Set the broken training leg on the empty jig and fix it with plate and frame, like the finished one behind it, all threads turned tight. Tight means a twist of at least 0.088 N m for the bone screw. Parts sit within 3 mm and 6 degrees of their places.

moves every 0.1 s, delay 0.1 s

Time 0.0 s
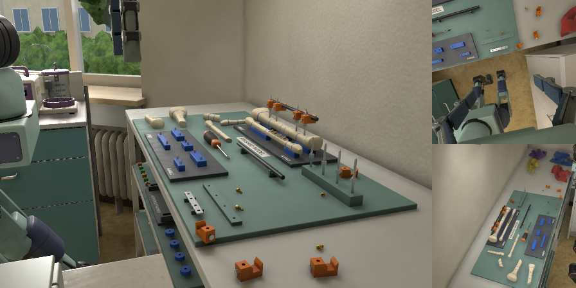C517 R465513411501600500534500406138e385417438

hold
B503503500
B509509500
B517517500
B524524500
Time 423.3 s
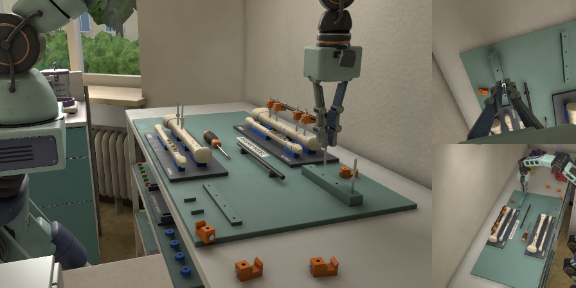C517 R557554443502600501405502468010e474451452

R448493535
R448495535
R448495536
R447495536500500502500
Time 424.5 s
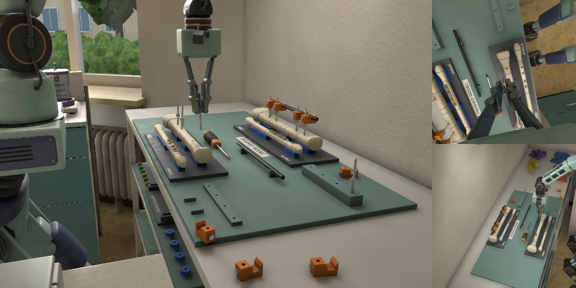C517 R489548487501600500405501468010e427423458

R495508504
hold
hold
hold
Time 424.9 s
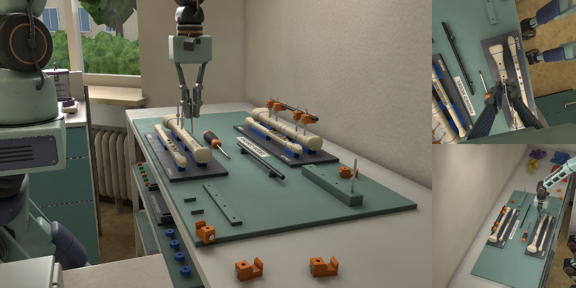C517 R486552490500600500405500469010e427424459

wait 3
R500501500
R500504499
R500506499
R500506500
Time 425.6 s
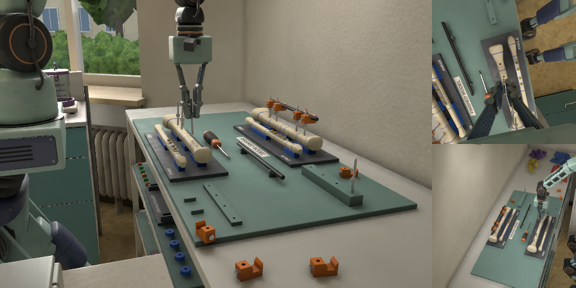C517 R486552490500600501405500468010e427424459

R500505500499500500500
R500505500
R500505500
R500504500
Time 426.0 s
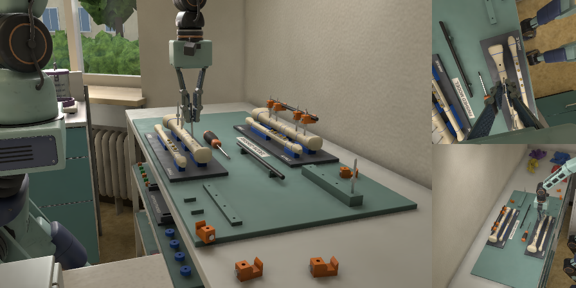C517 R486555490500600500405500468010e428425461

R500503500
R500503500
R500503500
R500503500
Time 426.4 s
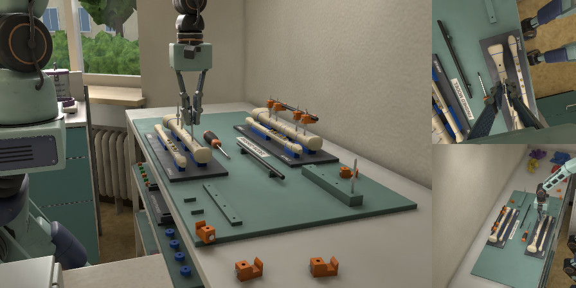C517 R486556490500600500405500468010e429425462

R500503500
R500504500
R500505500
R500505500
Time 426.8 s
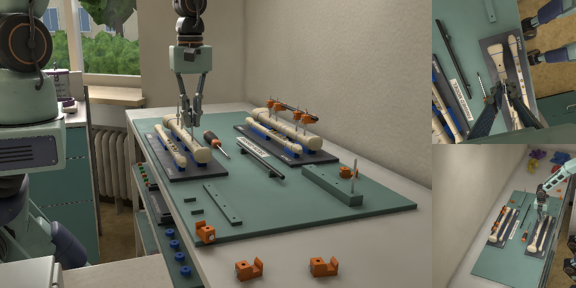C517 R486558490500600500405500468010e430426463

R500504500500500501500
R501503501499500501500
R501502501497500501500
R500502501497500501500
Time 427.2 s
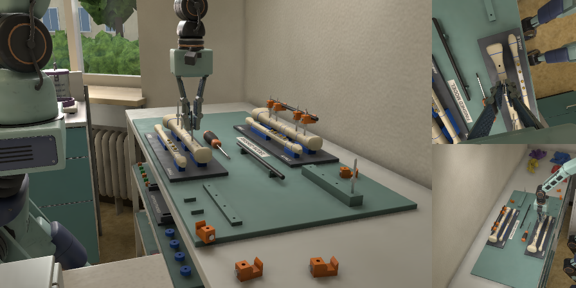C517 R486560490499600499405499469010e431427464

R500502501498500501500
R501502501498500501500
R501502501498500501500
R500502500
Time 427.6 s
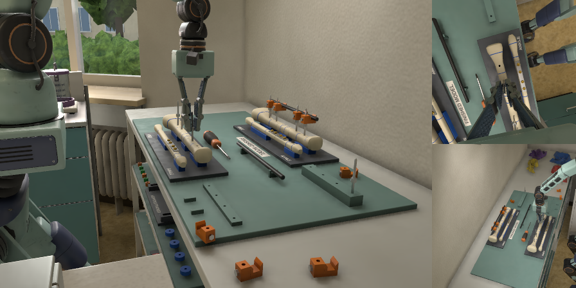C517 R486561491498600495405496469010e432428467

hold
hold
R499500500500500500513
hold
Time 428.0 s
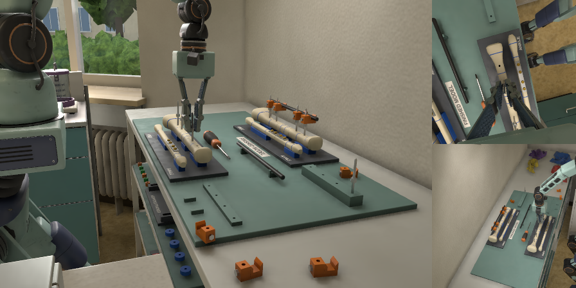C517 R486561491497600494405496469010e433429468

R500500500
hold
hold
hold
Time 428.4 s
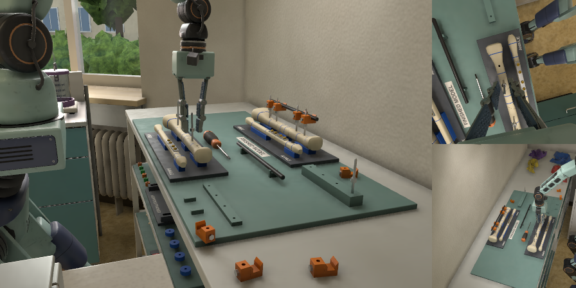C517 R486561491497600494405496469024e432429468

R500493500
R500486500
R500480500
R500477500
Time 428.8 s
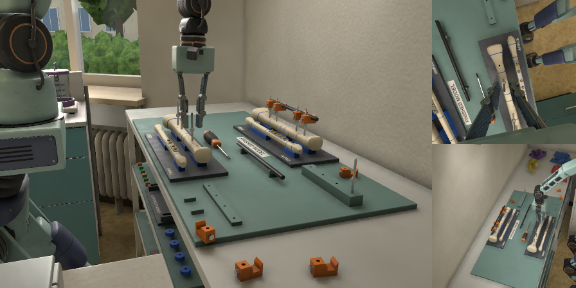C517 R486557490497600494405496469024e431427466

R500475500
R503474498500500501510
R514475488
R528478478500500500500
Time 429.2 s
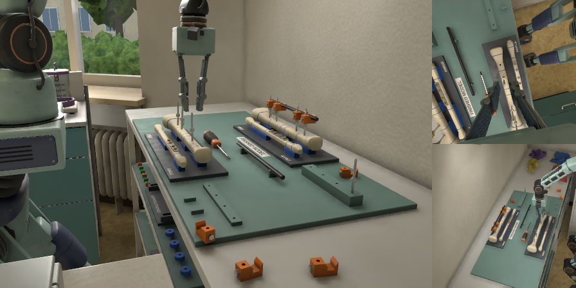C517 R487545490497600495405495468027e427424460

R540487468
R547497462
R550504460501500499500
R550506460e532513505
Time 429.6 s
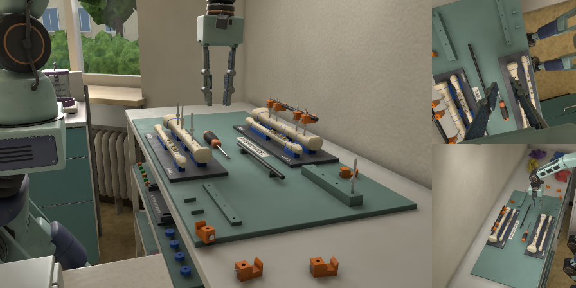C517 R505541475497600495405495468034e433425459

R549506461501500499500e534516503
R551507460501500498500e537518498
R549507460502500498500e537519494
R549506460e538522491
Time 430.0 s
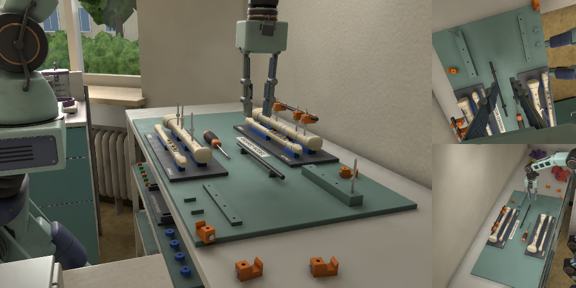C517 R528544458498600497405497468034e449433459

R549506461501500498500
R551507460
R549507461501500498500
R549509462
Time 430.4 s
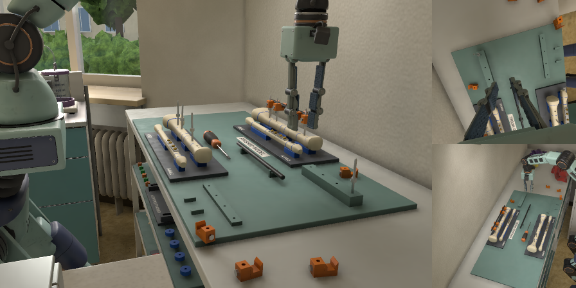C517 R550547441499600499405499468034e466444454

R545512465
R537515471501500499500
R525516481
R513514491
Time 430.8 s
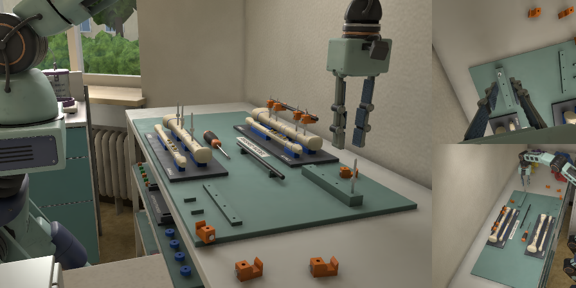C517 R567552426499600500405499468034e483461444

R505508498
hold
hold
hold
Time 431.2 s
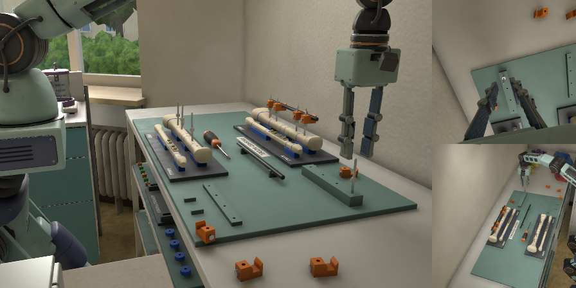C517 R570555425500600501405500468034e486466441

hold
hold
hold
R500509500
R500518500
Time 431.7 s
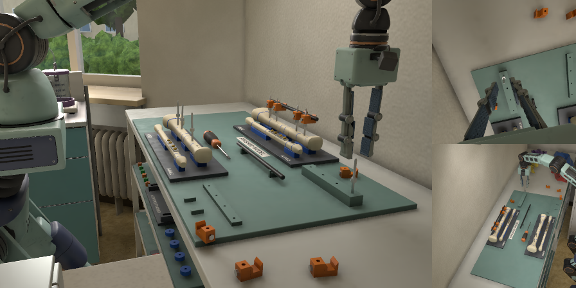C517 R570555425501600500405501468034e485465442

R500526500
R500527500
R500522500
R500515500
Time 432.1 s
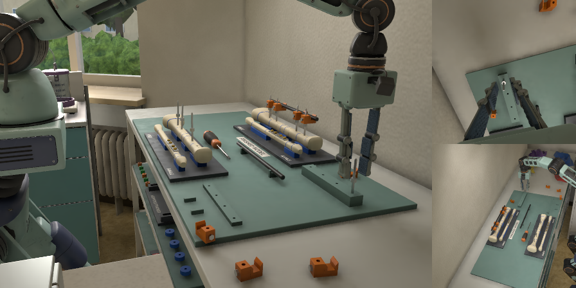C517 R570566425500600500405500468034e487469442

R500507500
hold
R500500501
R500500501500500499473
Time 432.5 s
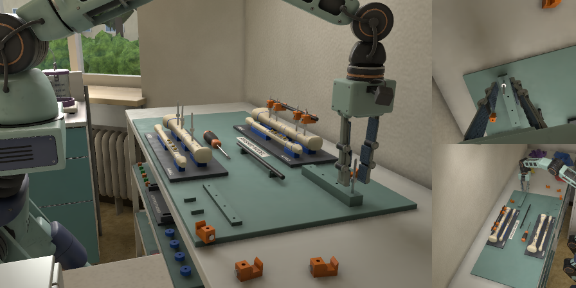C517 R570569425500600500405500468034e488471442

R500500500
hold
hold
hold
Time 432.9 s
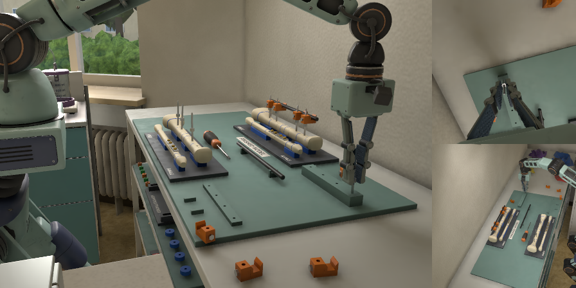C517 R570569425501600500405501468011e488470442

hold
R500500500500500500495
hold
hold
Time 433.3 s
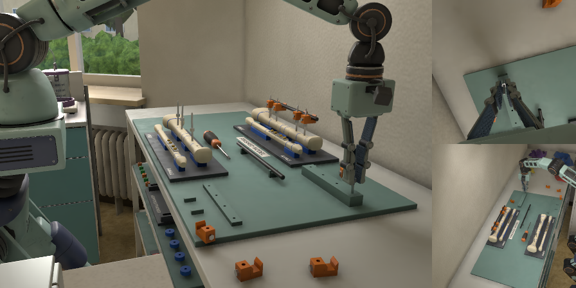C517 R570569425501600500405501468010e488470442

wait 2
R500492500
R500484500
R499478501
R497476503
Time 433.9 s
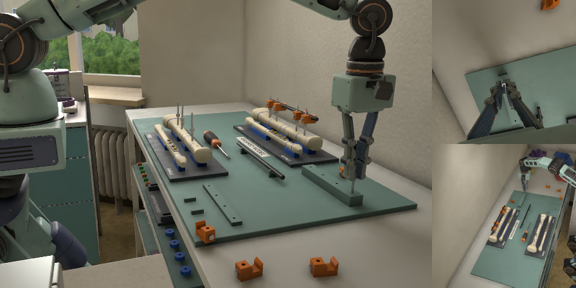C517 R570566425501600500405501468010e487468442

R486474510
R473474518
R461479526
R455486531
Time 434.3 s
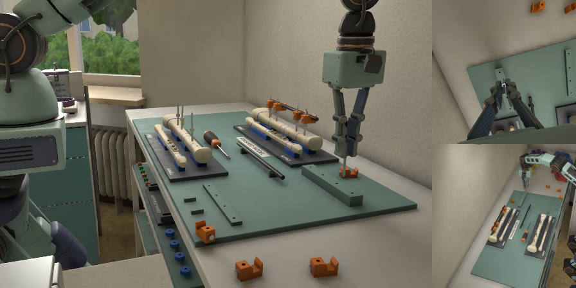C517 R563555429502600501405502468010e480458445

R452491534
R452494533
R452495533
R452495533
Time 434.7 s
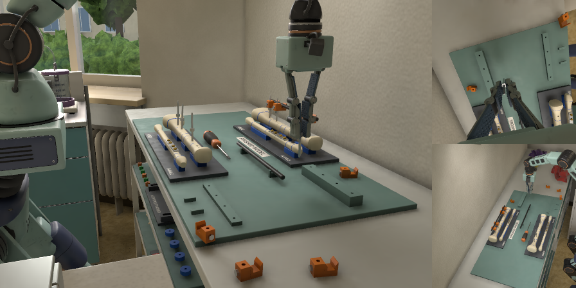C517 R543550443502600500405502468010e464441454

R452495533
R452496533
R452496533
R452496534
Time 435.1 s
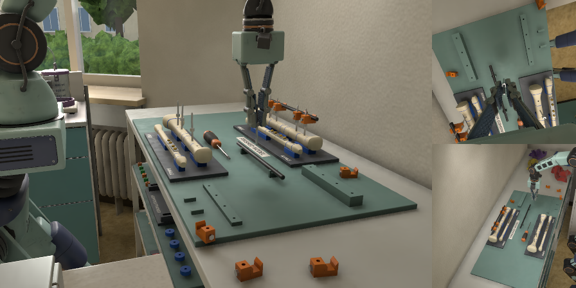C517 R522548458502600500405502468010e447431457

R453496533
R453498532
R458503529
R465507524
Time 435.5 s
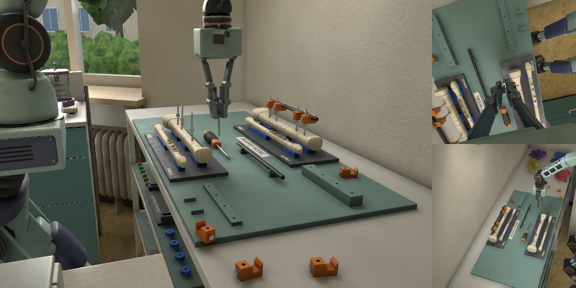C517 R500547472502600500405502468010e431424455

R478510516
R489510508
R496507503
hold
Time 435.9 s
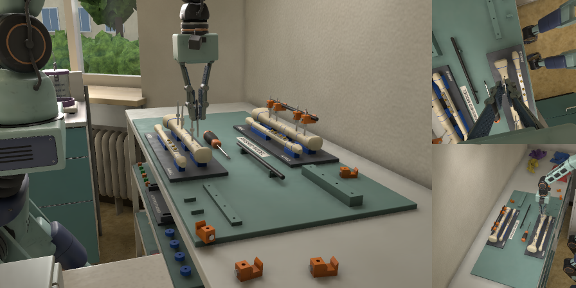C517 R490551479501600500405501468010e427423455

hold
hold
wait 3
R500501500
R500504500
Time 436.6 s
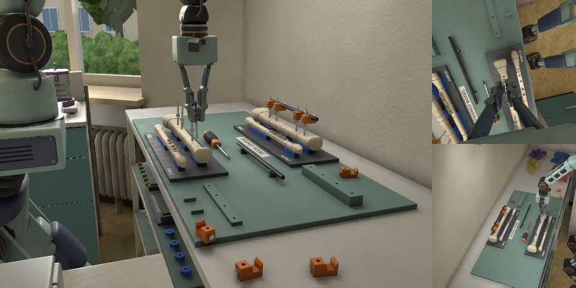C517 R489551479501600501405501468010e427423456

R500506500
R500506500
R500505500
R500505500501500500500
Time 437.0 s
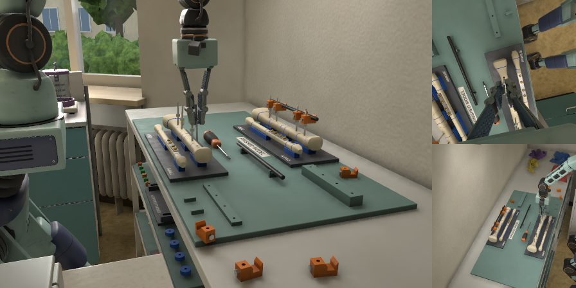C517 R489553479501600500405501468010e429424457

R500505500
R500504500
R500503500
R500503500
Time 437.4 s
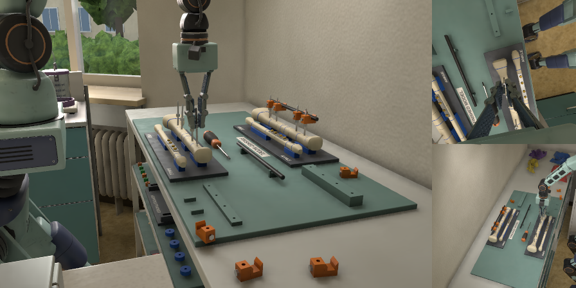C517 R489556479501600501405501468010e430424457

R500503500
R500503500
R500504500
R500505500
